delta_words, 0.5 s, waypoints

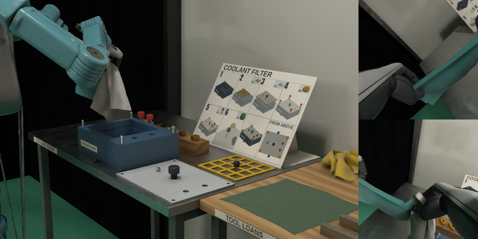R -261 270 1804, -31 87 39, 79 0 61, 0, tips 19 49 121, 20 58 127, 5 43 121. L -399 276 1989, -1 100 -1, -79 -1 -61, 0, tips 16 -42 122, 21 -55 124, 4 -57 125. Base. Camera 511, 0 24 97, 100 0 0

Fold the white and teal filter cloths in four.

R right 15 down 47 away 13 tipaway 0t501522487i499474488m500499500 L right 17 down 58 away 13 tipaway 0t501490496i499509497m500503499 B500500500
